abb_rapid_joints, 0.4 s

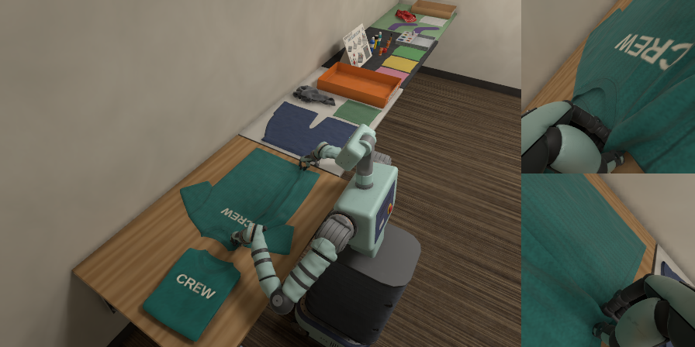R joints 15 52 -6 125 63 -94 63, 463 -317 14, 0 0 -100, 100 -1 0, 0, tips 15 38 102, 19 49 105, 6 47 105. L joints 17 56 -11 124 63 -91 66, 469 307 13, 0 0 -100, -100 1 0, 0, tips 14 -36 102, 18 -49 105, 4 -47 104. Torso joints 190. Base. Camera -112 1005 1302, 40 -61 -68, -84 -55 0
T_ROB_R: MoveAbsJ [14.5,51.9,-5.6,124.6,63.2,-94.2,63.4], vmax, fine, tool0;
T_ROB_R: g_MoveTo 0.0;
T_ROB_R: Set_thumb [14.9,37.8,101.6];
T_ROB_R: Set_index [18.7,48.5,105.1];
T_ROB_R: Set_middle [6.4,47.1,104.5];
T_ROB_L: MoveAbsJ [17.5,56.2,-10.9,124.0,62.9,-91.0,66.1], vmax, fine, tool0;
T_ROB_L: g_MoveTo 0.0;
T_ROB_L: Set_thumb [14.5,-36.1,102.0];
T_ROB_L: Set_index [18.1,-48.9,104.8];
T_ROB_L: Set_middle [3.7,-47.2,104.1];
Set_torso [190.3];
Set_base [0.0,0.0,0.0];

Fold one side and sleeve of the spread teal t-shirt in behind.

T_ROB_R: MoveAbsJ [15.3,54.7,-3.8,127.5,68.0,-97.9,66.8], vmax, fine, tool0;
T_ROB_R: Set_thumb [18.2,67.3,82.1];
T_ROB_R: Set_index [15.9,23.1,91.1];
T_ROB_R: Set_middle [4.5,35.4,98.0];
T_ROB_L: MoveAbsJ [18.4,59.0,-9.2,127.0,67.7,-94.6,69.4], vmax, fine, tool0;
T_ROB_L: Set_thumb [18.7,-68.1,81.0];
T_ROB_L: Set_index [15.9,-23.5,90.9];
T_ROB_L: Set_middle [4.1,-35.7,98.0];
